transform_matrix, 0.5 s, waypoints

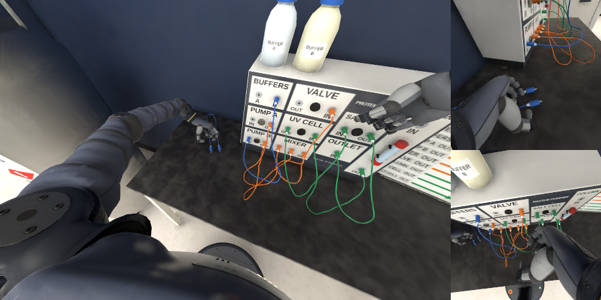R 459 -146 398, -19 64 -75, 77 -38 -52, 21, tips 17 22 106, 17 72 108, 6 44 74, -10 40 66, -21 39 60. L 567 290 38, -44 -29 -85, -55 84 0, 21, tips 17 -22 106, 17 -73 108, 6 -44 74, -10 -40 66, -21 -39 60. Base. Head 21 52. Camera 121 27 618, 58 22 -78, 36 -93 0
right matrix: 0.614 0.766 -0.191 0.459 0.671 -0.378 0.638 -0.146 0.417 -0.520 -0.746 0.398; gripper: 0.021; thumb: 0.017 0.022 0.106; index: 0.017 0.072 0.108; middle: 0.006 0.044 0.074; ring: -0.010 0.040 0.066; little: -0.021 0.039 0.060
left matrix: -0.710 -0.547 -0.444 0.567 -0.464 0.837 -0.290 0.290 0.530 0.000 -0.848 0.038; gripper: 0.021; thumb: 0.017 -0.022 0.106; index: 0.017 -0.073 0.108; middle: 0.006 -0.044 0.074; ring: -0.010 -0.040 0.066; little: -0.021 -0.039 0.060
base: 0.000 0.000 0.000
head: 0.365 0.899

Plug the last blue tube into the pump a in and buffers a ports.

right matrix: 0.616 0.764 -0.193 0.459 0.669 -0.378 0.640 -0.146 0.416 -0.524 -0.743 0.398; gripper: 0.022; thumb: 0.016 0.021 0.107; index: 0.016 0.073 0.108
left matrix: -0.719 -0.556 -0.416 0.570 -0.463 0.831 -0.309 0.283 0.518 -0.029 -0.855 0.023; gripper: 0.014; thumb: 0.017 -0.027 0.106; index: 0.018 -0.066 0.108; middle: 0.006 -0.044 0.072; little: -0.022 -0.040 0.059
base: 0.000 0.000 -0.001
